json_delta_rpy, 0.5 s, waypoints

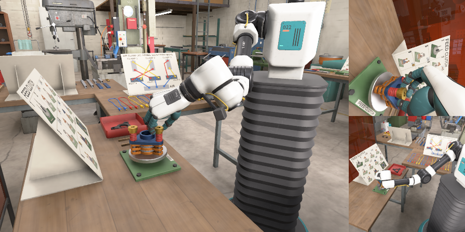R 589 -333 128, -40 -48 -78, 76 -64 1, 16, tips 18 28 124, 27 65 126, 6 53 121, -10 43 56, -22 42 51. Base. Camera 1135 -43 373, -87 -38 -33, -40 92 1

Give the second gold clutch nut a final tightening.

{"arm": {"position": {"x": 3.8, "y": 5.6, "z": -2.2}, "rotation": {"roll": 0.6, "pitch": 0.0, "yaw": 0.0}, "grip": 0.83, "thumb": {"thumb_x": -3.1, "thumb_y": -27.4, "thumb_z": -0.1}, "index": {"index_x": -2.0, "index_y": 27.1, "index_z": -0.1}, "middle": {"middle_x": 0.8, "middle_y": 46.1, "middle_z": 3.0}, "ring": {"ring_x": 0.1, "ring_y": -2.5, "ring_z": 7.6}, "little": {"little_x": 0.0, "little_y": -1.2, "little_z": 4.2}}, "base": {"forward": 0.4, "left": 0.2, "turn_left": 0.1}}
